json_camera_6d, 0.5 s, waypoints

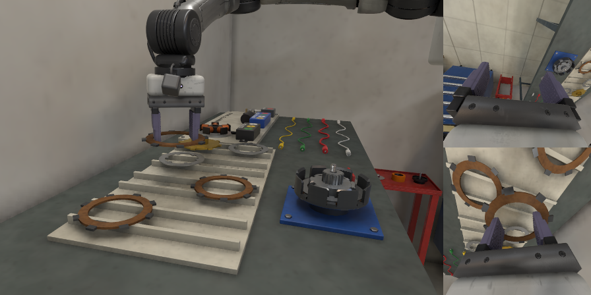R -84 -27 575, -3 96 27, -96 4 -27, 55. L 461 -156 251, -2 96 27, -96 -10 27, 94. Base. Camera 249, 2 -96 -27
{"right": {"position": [-0.084, -0.027, 0.575], "rotation": [0.269, 0.266, -0.926, -0.963, 0.043, -0.268], "gripper": 0.055}, "left": {"position": [0.461, -0.156, 0.251], "rotation": [-0.287, 0.253, -0.924, -0.958, -0.097, 0.271], "gripper": 0.094}, "base": [0.000, 0.000, 0.000]}

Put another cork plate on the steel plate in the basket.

{"right": {"position": [0.033, -0.020, 0.548], "rotation": [0.362, 0.260, -0.895, -0.932, 0.076, -0.355], "gripper": 0.059}, "left": {"position": [0.461, -0.156, 0.251], "rotation": [-0.287, 0.252, -0.924, -0.958, -0.097, 0.271], "gripper": 0.094}, "base": [0.000, 0.000, 0.000]}
